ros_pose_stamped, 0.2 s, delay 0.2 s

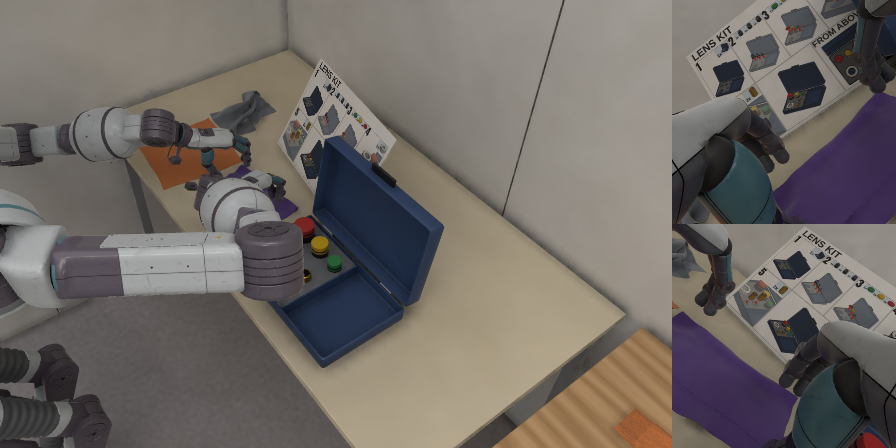R 723 -70 57, 28 5 -96, 94 21 29, 64, tips 21 16 153, 30 100 154, 6 100 154. L 747 120 55, 28 -5 -96, -93 24 -29, 65, tips 21 -15 153, 30 -100 154, 6 -100 154. Base. Camera 62 -1129 1263, 46 53 -72, 77 -64 2
right_pose: {position: {x: 0.7234, y: -0.0703, z: 0.0572}, orientation: {x: 0.620, y: 0.771, z: 0.109, w: 0.095}}
right_gripper: {position: 0.0643}
right_thumb: {thumb_x: 0.0210, thumb_y: 0.0157, thumb_z: 0.1530}
right_index: {index_x: 0.0297, index_y: 0.1004, index_z: 0.1544}
right_middle: {middle_x: 0.0060, middle_y: 0.1003, middle_z: 0.1542}
left_pose: {position: {x: 0.7470, y: 0.1195, z: 0.0552}, orientation: {x: -0.606, y: 0.782, z: -0.110, w: 0.097}}
left_gripper: {position: 0.0652}
left_thumb: {thumb_x: 0.0211, thumb_y: -0.0147, thumb_z: 0.1532}
left_index: {index_x: 0.0301, index_y: -0.1002, index_z: 0.1543}
left_middle: {middle_x: 0.0055, middle_y: -0.1004, middle_z: 0.1543}
base: {forward: 0.0000, left: 0.0000, turn_left: 0.000}

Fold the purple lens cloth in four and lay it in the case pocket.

right_pose: {position: {x: 0.7184, y: -0.0701, z: 0.0652}, orientation: {x: 0.551, y: 0.827, z: 0.086, w: 0.070}}
right_gripper: {position: 0.0659}
right_thumb: {thumb_x: 0.0211, thumb_y: 0.0147, thumb_z: 0.1530}
right_index: {index_x: 0.0297, index_y: 0.1010, index_z: 0.1544}
right_middle: {middle_x: 0.0060, middle_y: 0.1009, middle_z: 0.1542}
left_pose: {position: {x: 0.7610, y: 0.1189, z: 0.0626}, orientation: {x: -0.535, y: 0.837, z: -0.091, w: 0.075}}
left_gripper: {position: 0.0660}
left_thumb: {thumb_x: 0.0213, thumb_y: -0.0146, thumb_z: 0.1532}
left_index: {index_x: 0.0301, index_y: -0.1010, index_z: 0.1543}
left_middle: {middle_x: 0.0056, middle_y: -0.1010, middle_z: 0.1543}
base: {forward: 0.0000, left: -0.0002, turn_left: 0.000}
